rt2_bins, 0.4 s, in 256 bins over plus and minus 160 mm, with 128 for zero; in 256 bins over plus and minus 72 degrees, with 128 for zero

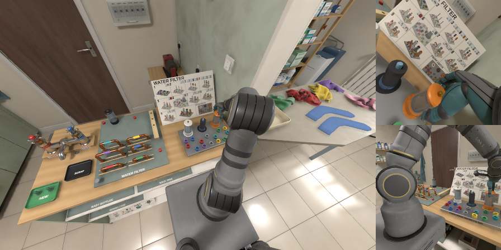R 470 -223 974, 0 0 -100, 100 -1 0, 61, tips 12 3 105, 18 76 105, 4 76 106. Base. Head -19 51. Camera 11 133 1544, 60 -20 -78, -32 -95 0

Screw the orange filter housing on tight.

0 128 128 128 128 128 127 88 128 132 128 128 124 128 128 124 128 128 128 128 128 128
